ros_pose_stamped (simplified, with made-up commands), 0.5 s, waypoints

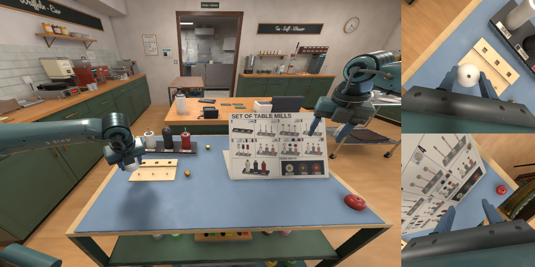R 578 -303 1079, 16 -6 -98, -37 -93 0, 62. L 431 357 951, 26 26 -93, 70 -71 0, 48. Base. Camera 117 19 1311, 84 18 -51, 21 -98 0
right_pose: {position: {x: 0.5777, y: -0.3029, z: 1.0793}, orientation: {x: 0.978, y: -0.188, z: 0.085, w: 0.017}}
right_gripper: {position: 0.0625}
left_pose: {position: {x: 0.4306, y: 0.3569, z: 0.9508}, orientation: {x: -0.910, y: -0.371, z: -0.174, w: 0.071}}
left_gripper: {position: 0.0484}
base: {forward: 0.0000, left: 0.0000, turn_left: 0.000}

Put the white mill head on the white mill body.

right_pose: {position: {x: 0.5778, y: -0.3029, z: 1.0792}, orientation: {x: 0.978, y: -0.188, z: 0.085, w: 0.016}}
left_pose: {position: {x: 0.6127, y: 0.3788, z: 1.0302}, orientation: {x: -0.909, y: -0.372, z: -0.177, w: 0.066}}
left_gripper: {position: 0.0385}
base: {forward: -0.0001, left: 0.0000, turn_left: 0.000}
